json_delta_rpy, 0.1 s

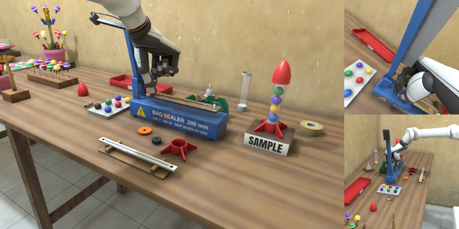R 654 -196 103, 0 0 -100, 100 -5 0, 3, tips 9 47 177, 36 79 179, 9 63 99, -14 59 88, -31 58 79. Base. Camera 59 -600 344, 79 45 -42, 49 -87 0

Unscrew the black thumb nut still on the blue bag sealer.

{"arm": {"grip": 0.00, "thumb": {"thumb_x": -4.7, "thumb_y": -5.3, "thumb_z": 1.3}, "index": {"index_x": 3.1, "index_y": 4.5, "index_z": 2.2}}}
